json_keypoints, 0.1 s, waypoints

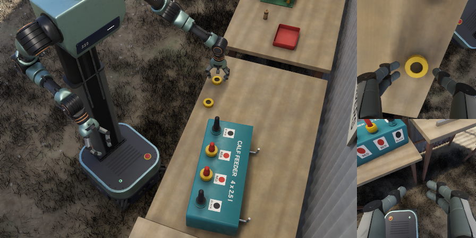R 331 -239 231, 64 -1 -77, -1 -100 0, 42, tips 0 -31 146, 12 29 147, -12 29 147. L 335 549 43, 0 0 -100, -82 -57 0, 67, tips 0 42 145, 12 -42 147, -12 -42 147. Base. Camera 1213 -642 1685, -42 41 -81, 73 68 -3
{"right": {"points": [253.3, -237.8, 322.8, 331.0, -207.7, 231.0, 330.1, -270.0, 230.9], "thumb": [0.0, -30.6, 146.0], "index": [11.5, 28.9, 146.5], "middle": [-11.5, 28.8, 146.6]}, "left": {"points": [335.6, 548.8, 163.3, 299.5, 524.1, 43.3, 371.1, 573.7, 43.2], "thumb": [0.0, 42.1, 145.5], "index": [11.5, -42.1, 146.5], "middle": [-11.5, -42.0, 146.5]}, "base": [0.0, 0.0, 0.000]}

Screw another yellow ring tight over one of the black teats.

{"right": {"points": [253.8, -237.3, 322.8, 331.4, -207.2, 230.9, 330.6, -269.5, 230.9], "thumb": [0.0, -30.7, 146.0], "index": [11.5, 28.6, 146.4], "middle": [-11.5, 29.3, 146.5]}, "left": {"points": [332.4, 548.9, 147.3, 300.8, 527.7, 27.2, 364.1, 570.3, 27.3], "thumb": [0.0, 36.8, 145.5], "index": [11.5, -37.1, 146.5], "middle": [-11.5, -37.1, 146.5]}}
